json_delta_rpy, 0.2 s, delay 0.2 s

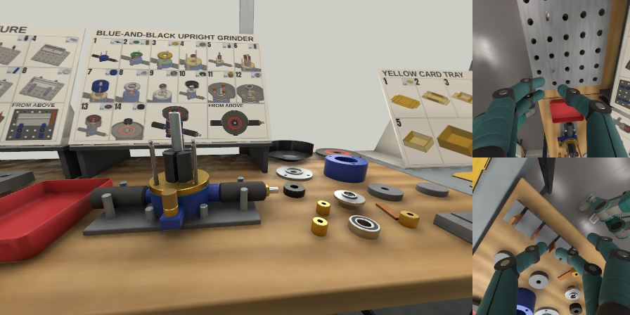R 332 -354 45, -1 0 -100, -69 72 1, 37, tips 0 -15 145, 12 64 147, -12 14 147. L 372 452 195, 0 0 -100, 98 -17 0, 19, tips 0 19 145, 12 -18 146, -12 -18 147. Base. Head -6 16. Camera 190 -10 148, 96 -10 -27, -11 -99 0

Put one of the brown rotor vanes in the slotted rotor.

{"right": {"grip": 0.20, "thumb": {"thumb_x": 0.0, "thumb_y": 4.3, "thumb_z": -1.8}, "middle": {"middle_x": 0.0, "middle_y": -4.0, "middle_z": -1.7}}}
